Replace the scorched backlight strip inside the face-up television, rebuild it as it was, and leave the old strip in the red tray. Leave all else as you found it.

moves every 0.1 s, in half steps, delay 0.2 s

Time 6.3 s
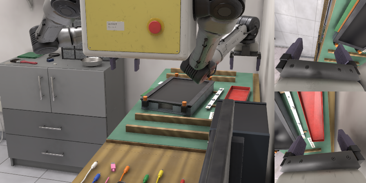C519 R610608636500600500596500473094e553590584 L484608643500600500596500473094e406570620

hold
B500503504
B500509515
B500519531
B500528546
B502536557
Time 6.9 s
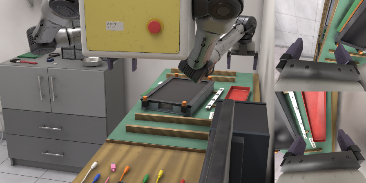C519 R605608639500600500597500476094e551591586 L479608643500600500597500476094e403570619

B504541565
B505545571
B508545573
B511543571
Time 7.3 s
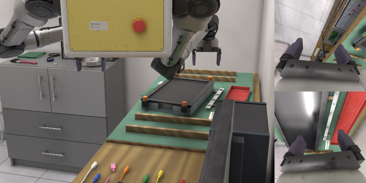C519 R567608661500600500600500493094e527590597 L443608642500600500600500494094e376570606

B512539566
B511533557
B510525545
B508517532
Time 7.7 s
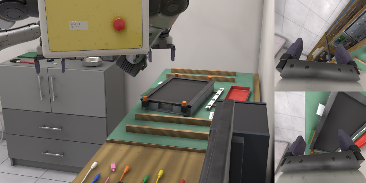C519 R520608680500600500599500514094e493590609 L402608636500600500599500514094e343570585

B504509517
hold
hold
hold
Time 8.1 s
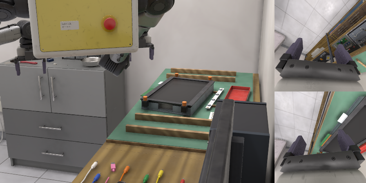C519 R501608685500600500597500522094e476590613 L387608632500600500597500522094e330570574

hold
hold
hold
hold
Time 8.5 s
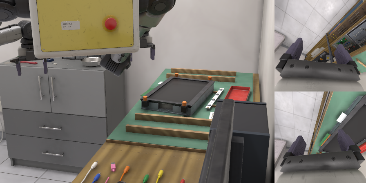C519 R502608685500600500598500522094e477591613 L388608632500600500598500522094e330570575

hold
R500498504502500500500
R503490512504498498500
R507480522508496496500e516500509
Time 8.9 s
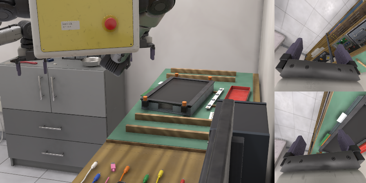C519 R502608685500600500598500522094e477590613 L388608632500600500598500522094e330570575

R509470532514494493500e525502513
R512462540520492493500e531502517
R512452548522490491500e535500523
R512442554526490489500e543498526
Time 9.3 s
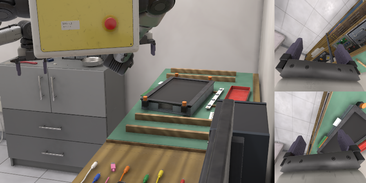C519 R503603691503600508597495525094e479590615 L388608632500600500598500522094e330570575

R510436558527486487500e551496528
R507430560529482485500e557492530
R502428558529480483500e563490531
R498428556529478483500e571488531
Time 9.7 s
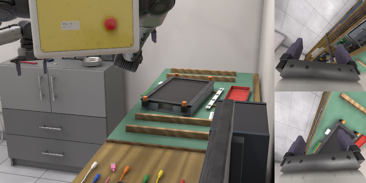C519 R505590702510596527593481532094e488590621 L388608632500600500598500522094e330570575

R494434552527476481500e577486531
R490440546525474481500e581482529
R488450541521474479500e587476526
R488462537517474479500e591470524
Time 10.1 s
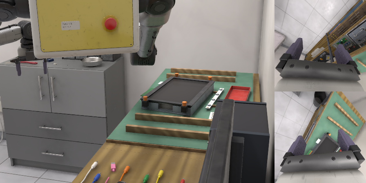C519 R505575714517586549583461541094e503587628 L388608632500600500598500522094e330570575

R489478530513474481500e593466522
R493492522507476488500e595460520
R503504516500482492500e597450518
R519514513494490498500e597440516
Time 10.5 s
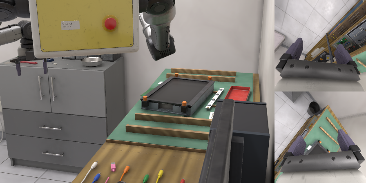C519 R502568721518577561567445549094e522581633 L388608632500600500598500522094e330570575

R536524508488500505500e597432510
R556530500482510509500e596426504
R578534491479522513500e594424498
R597534484477532517500e592426488
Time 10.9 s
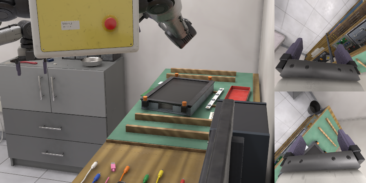C519 R507572724516580558564447555094e543569637 L388608632500600500598500522094e330570575

R611532475477538519500e587428480
R619532467477544521500e583430472
R624530459477548521500e577436467
R624526453479552521500e569442465
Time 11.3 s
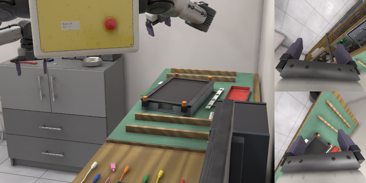C519 R529580720518590539582464544094e562553635 L388608632500600500598500522094e330570575

R622522449481554521500e562452461
R616520445483554519500e556456460
R606516443483552519500e550462456
R594514446487550519500e544472456
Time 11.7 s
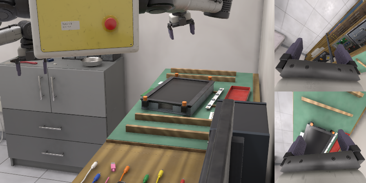C519 R555585709515597518598483512094e578540626 L388608632500600500598500522094e330570575

R582512448489546516500e538474458
R570510453491540512500e531478467
R558508459492534510500e525486471
R545506468494528510500e519492477
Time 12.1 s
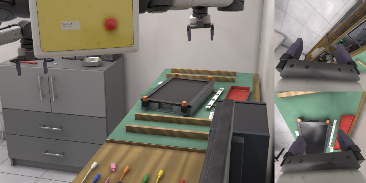C519 R575588698506600505597495477094e588533617 L388608632500600500598500522094e330570575

R531504475496520508500e515490481
R519502485498512504500
R508502494
hold
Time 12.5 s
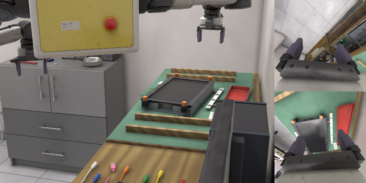C519 R584589692500600500591500460094e592531611 L388608632500600500598500522094e330570575

R500500500
hold
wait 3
Le490476506
Le483454515
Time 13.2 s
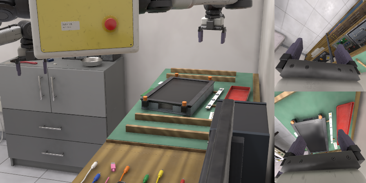C519 R585589691500600500591500459094e593530611 L388608632500600500598500522094e330570575

Le481446517
Le485450517
Le487448519
Le489448518
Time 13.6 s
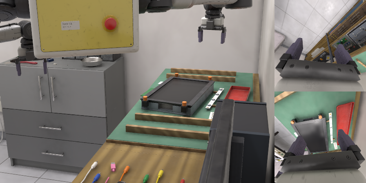C519 R584589691500600500591500459094e593530611 L388608632500600500598500522094e327563577

Le491450516
hold
hold
hold
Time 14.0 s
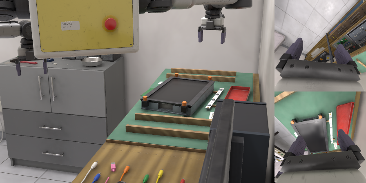C519 R584589691500600500591500459094e593530611 L388608632500600500598500522094e325552581

R500504500 L500502500
R500512500e500514502 L500512500e500510502
R500526500e500528500 L500526500e500524502
R500538498e500540500 L500538500e500538500
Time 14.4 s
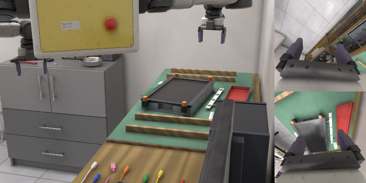C519 R584590691500600500591500459094e593530611 L388608632500600500598500522094e325551581

R500546500e498544502 L500546500e502544500
R500550500e498544502 L500550500e502546500
R500550500e498544502 L500550500e500544500
R500544500e500542500 L500544500e500544500
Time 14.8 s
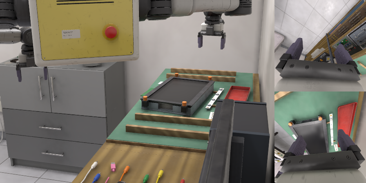C519 R584597691500600500591500459094e593538611 L388616632500600500598500522094e325558581

R500540500e500542500 L500540500e500542500
R500540500e500542500 L500540500e500542500
R500542500e500542500 L500542500e500542500
R500542500e500542500 L500542500e500542500
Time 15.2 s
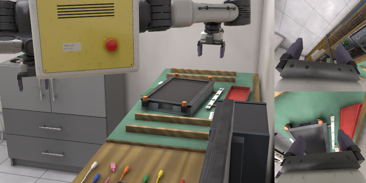C519 R584607691500600500591500459094e592547611 L388626632500600500598500522094e325568581

R500542500e500542500 L500542500e500542500
R500542500e500542500 L500542500e500542500
R500542500e500542500 L500542500e500542500
R500540500e500542500 L500540500e500540500
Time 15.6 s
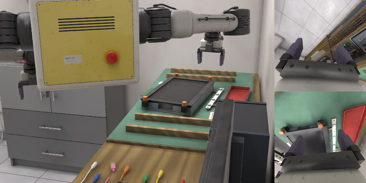C519 R584617691500600500591500459094e592556611 L388635632500600500598500522094e325577581

R500536500e500538500 L500536500e500538500
R500526500e500534500 L500526500e498532500
R500514500e500524500 L500514500e498522500
Le498508500
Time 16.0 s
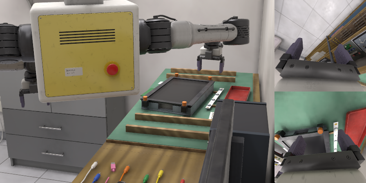C519 R584625691500600500591500459094e592565611 L388644632500600500598500522094e325586581

hold
hold
hold
R500502500498500500460
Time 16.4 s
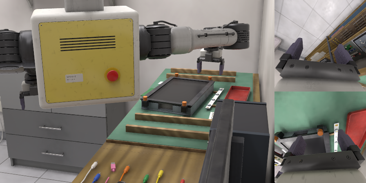C519 R584627691500600500591500459094e593568611 L388646632500600500598500522094e325588581

R500506500498500500460
R500510500500502500460
R502518498
R502524498500500500460
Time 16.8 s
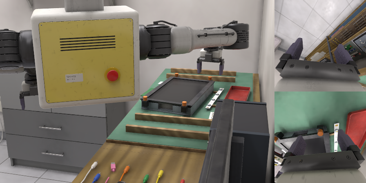C519 R584628691500600499591500459089e592569611 L388646632500600500598500522094e325588581

R500528500498500500460
R500526502500500500460
R500520500500500500460
R500512500500500500460
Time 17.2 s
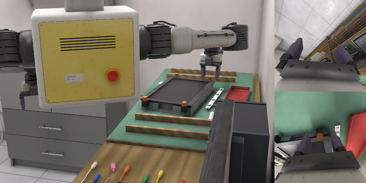C519 R585633691500600499591500458053e592570612 L388646632500600500598500522094e325588581

R500506500500500500468
hold
R500502500500500500479
hold
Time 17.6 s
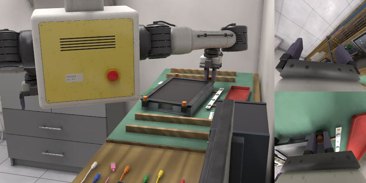C519 R585635691500600499591500458018e592571612 L388646632500600500598500522094e325588581

hold
R500500500502500500500
R500500500506500498500
R500500500512500495500
R500498498514500493500
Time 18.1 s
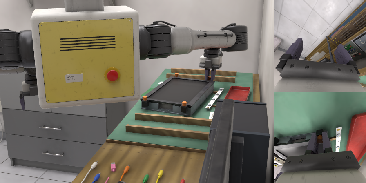C519 R585635691500600500591500458016e592571612 L388646632500600500598500522094e325588581

R500498498512500493500
R500496498508500496500
hold
hold
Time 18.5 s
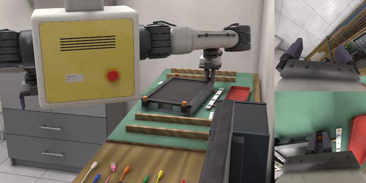C519 R585635691504600508591500458016e594570609 L388646632500600500598500522094e325588581

R500500498498500502500
R500498498494500502500
R500494498490500504500
R498488500486500507500
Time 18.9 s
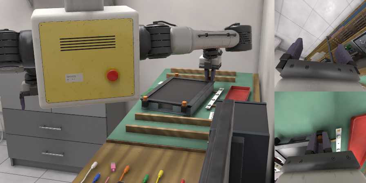C519 R585634691504599510591500458016e594570608 L388646632500600500598500522094e325588581

R492484508488500507500
R483486521492500504500
R469498535
R458514546498500500500e460506550
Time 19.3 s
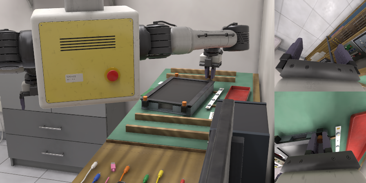C519 R584632692500600501591500458016e592570611 L388646632500600500598500522094e325588581

R460538544
R469552535
R483550519
R492534508
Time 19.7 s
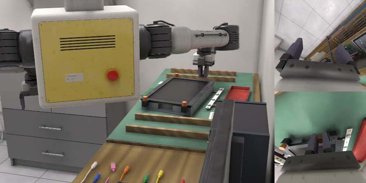C519 R576635700499600499591500458016e584572621 L388646632500600500598500522094e325588581

R498516504
hold
hold
hold
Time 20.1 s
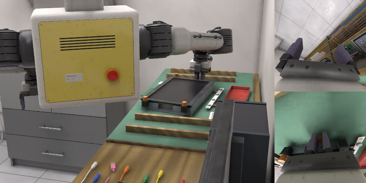C519 R574643703500600499591500458016e580576624 L388646632500600500598500522094e325588581

R500504500
R500510500
R500514500
R500518500
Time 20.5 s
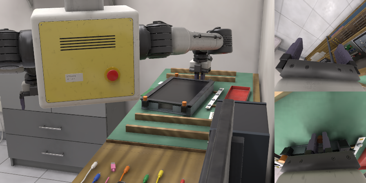C519 R574643703500600499591500458016e580576625 L388646632500600500598500522094e325588581

R500516500
R500510500500498500518
hold
hold
